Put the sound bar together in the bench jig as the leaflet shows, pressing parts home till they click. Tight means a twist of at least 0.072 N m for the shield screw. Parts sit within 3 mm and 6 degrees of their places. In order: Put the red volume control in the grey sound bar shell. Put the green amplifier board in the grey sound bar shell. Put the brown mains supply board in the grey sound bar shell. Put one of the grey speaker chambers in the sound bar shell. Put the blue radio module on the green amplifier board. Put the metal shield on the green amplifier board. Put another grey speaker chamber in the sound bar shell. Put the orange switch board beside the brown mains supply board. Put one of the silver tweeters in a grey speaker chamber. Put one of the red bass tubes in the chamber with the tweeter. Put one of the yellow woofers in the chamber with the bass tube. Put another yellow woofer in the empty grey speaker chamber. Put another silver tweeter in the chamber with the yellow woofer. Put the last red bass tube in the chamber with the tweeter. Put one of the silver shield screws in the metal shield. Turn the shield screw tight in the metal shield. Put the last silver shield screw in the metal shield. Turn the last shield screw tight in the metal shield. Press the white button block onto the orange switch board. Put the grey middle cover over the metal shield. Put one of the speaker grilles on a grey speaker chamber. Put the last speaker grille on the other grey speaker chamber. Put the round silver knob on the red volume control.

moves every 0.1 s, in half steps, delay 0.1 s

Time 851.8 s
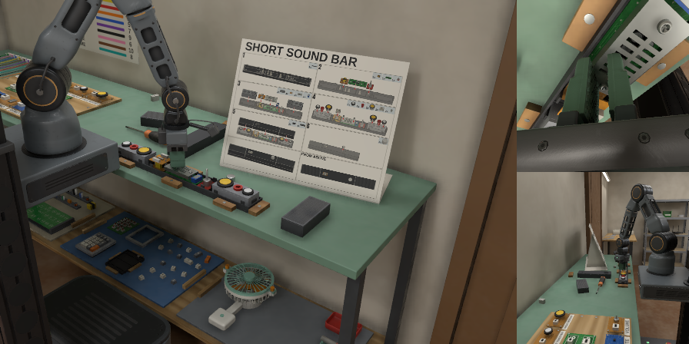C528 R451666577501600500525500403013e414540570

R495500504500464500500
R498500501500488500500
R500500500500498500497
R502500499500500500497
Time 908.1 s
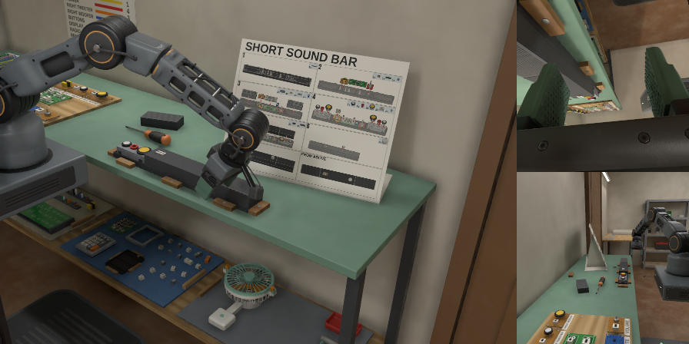C528 R478652521460587529442500418070e425570524

hold
hold
hold
hold
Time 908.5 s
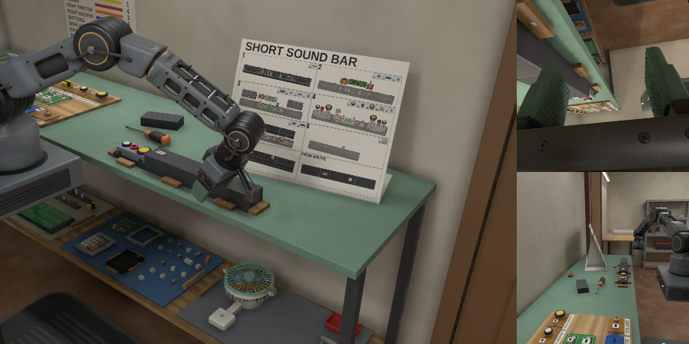C528 R477652519460587529442500419070e424570522

hold
R496498511
R490496526499498498500
R482494548496496495500
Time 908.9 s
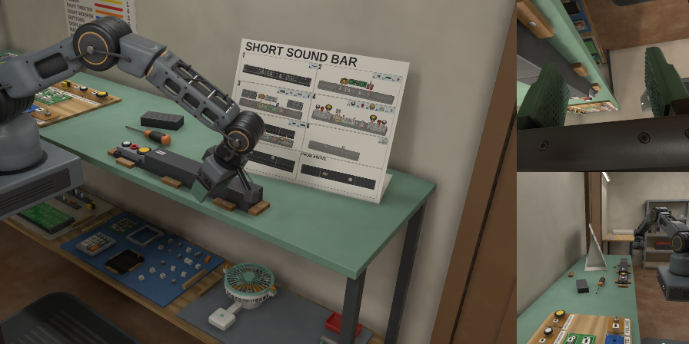C528 R477652519460587529442500419070e424570523

R474496567495494494500
R468496585495494494500
R463498598494494492500
R461500602495492491500
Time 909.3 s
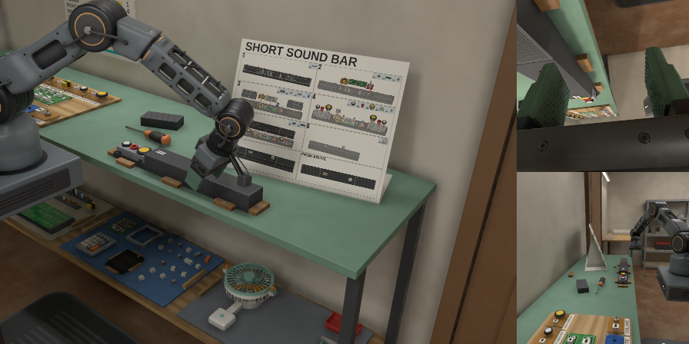C528 R471652534462589525445500416070e420561530

R460502604495492491500
R461502602495492491500
R461502602495492491500
R461504602495492491500
